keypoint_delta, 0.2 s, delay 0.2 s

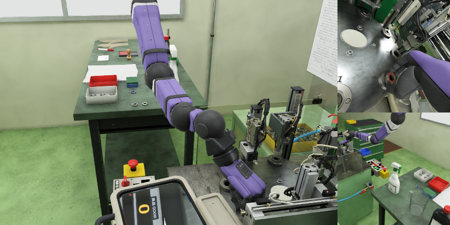R 198 542 526, -1 100 -7, 78 -4 -63, 24, tips 15 28 121, 24 67 122, 7 67 124, -8 29 64, -17 31 56. Base. Camera 668, 0 46 89, 100 -1 0

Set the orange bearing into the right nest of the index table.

R500500500504500497497500503t499499500i500500500m500501500r500499499l501500502 B500500500
